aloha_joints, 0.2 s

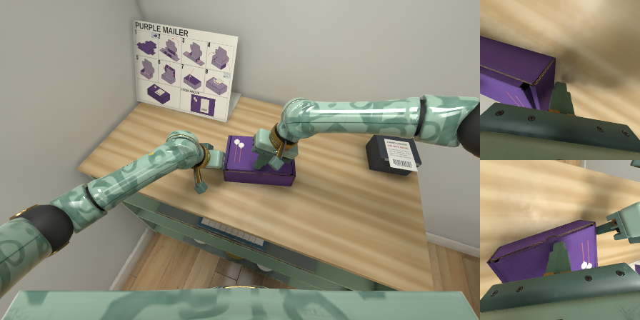R joints 83 30 -104 94 101 -58 84, 464 -54 892, 3 38 -92, 8 92 38, 0. L joints 40 26 -59 95 57 -76 67, 499 72 833, 37 -31 -87, 20 95 -25, 0. Torso joints 374. Base. Head 0 55. Camera 126 0 1399, 57 0 -82, 0 -100 0
[0.702, 0.454, -1.023, 1.650, 0.994, -1.328, 1.177, 0.00, 1.449, 0.519, -1.822, 1.646, 1.760, -1.008, 1.473, 0.00, 0.374, 0.000, 0.000, 0.000, 0.002, 0.961]

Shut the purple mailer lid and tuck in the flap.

[0.701, 0.454, -1.024, 1.649, 0.993, -1.328, 1.177, 0.00, 1.422, 0.514, -1.827, 1.630, 1.727, -0.986, 1.465, 0.00, 0.374, 0.000, 0.000, 0.001, 0.002, 0.961]
